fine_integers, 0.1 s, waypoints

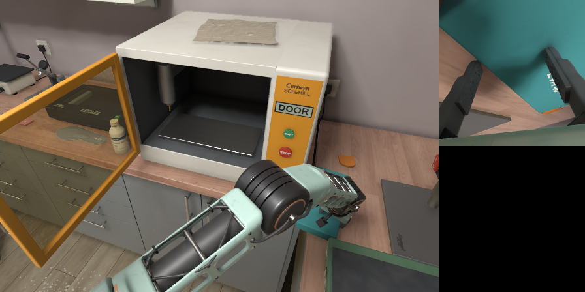R 615 -523 43, 36 -10 -93, 52 85 11, 69. Camera -43 -250 837, 77 15 -62, 19 -98 0
61528,-52252,4290,7742,26494,84,6945

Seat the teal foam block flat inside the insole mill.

62181,-50703,7186,6280,25509,-770,6827
